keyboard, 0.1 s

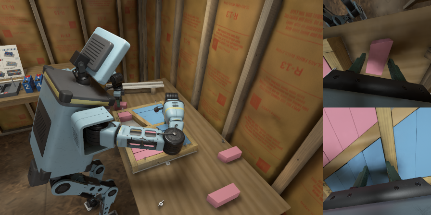R 70 781 869, -4 100 -1, -40 -1 92, 48. L -290 799 1130, 0 100 0, -1 0 100, 63. Base. Camera 843, 2 59 81, 100 -4 0

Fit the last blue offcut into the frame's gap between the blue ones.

R> z15 L> r1 x17
